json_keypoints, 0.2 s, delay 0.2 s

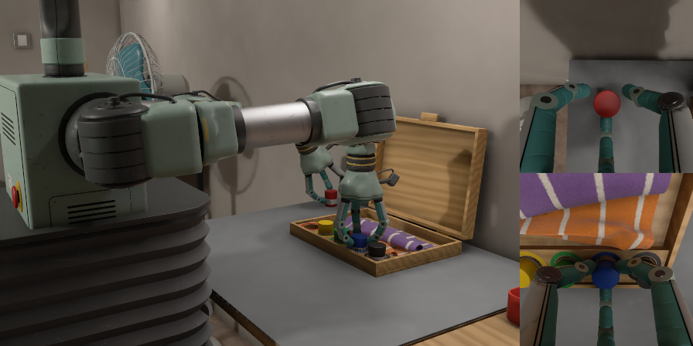R 585 -61 47, 0 0 -100, -50 -87 0, 31, tips 0 -24 146, 20 11 145, -21 11 146. L 781 300 42, 50 0 -87, 44 -86 25, 49, tips 0 32 146, 28 -16 146, -28 -17 146. Base. Camera -166 -958 451, 48 85 -22, 87 -50 -1
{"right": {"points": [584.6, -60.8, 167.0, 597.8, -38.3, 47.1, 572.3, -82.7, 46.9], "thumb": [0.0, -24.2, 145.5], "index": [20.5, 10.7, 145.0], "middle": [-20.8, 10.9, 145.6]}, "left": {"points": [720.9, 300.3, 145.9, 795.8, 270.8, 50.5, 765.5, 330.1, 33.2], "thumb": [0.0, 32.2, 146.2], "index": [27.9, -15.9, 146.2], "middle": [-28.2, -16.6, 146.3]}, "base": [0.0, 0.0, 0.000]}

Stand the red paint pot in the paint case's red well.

{"right": {"points": [585.0, -60.9, 167.1, 599.8, -35.6, 47.2, 571.0, -85.6, 47.0], "thumb": [0.0, -28.0, 145.6], "index": [24.2, 13.0, 145.1], "middle": [-24.5, 12.7, 145.9]}, "left": {"points": [721.2, 300.3, 145.9, 789.5, 283.5, 46.7, 772.3, 317.4, 36.9], "thumb": [0.0, 25.0, 145.5], "index": [20.2, -12.2, 144.6], "middle": [-20.6, -12.3, 144.8]}, "base": [-0.1, 0.2, 0.000]}
